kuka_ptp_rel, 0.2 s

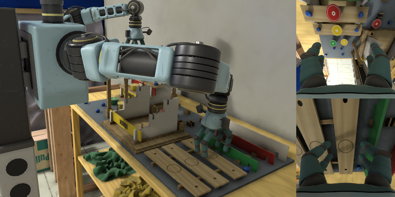R joints 100 68 -117 105 -91 72 -140, 445 -333 53, -1 1 -100, 100 -6 -1, 70, tips 19 -43 131, 19 43 131, -19 43 131, -19 -43 131. L joints 111 51 -95 97 -75 100 -43, 479 231 269, 0 0 -100, 0 -100 0, 112, tips 19 66 131, 19 -66 131, -19 -66 131, -19 66 131. Torso joints 674. Base. Camera -164 -862 477, 53 79 -31, 84 -55 3

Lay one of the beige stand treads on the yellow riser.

R: PTP_REL {A1 -0.09, A2 -0.02, A3 0.00, A4 -0.05, A5 -0.04, A6 -0.08, A7 -0.01}
R: GRIP(70.2)
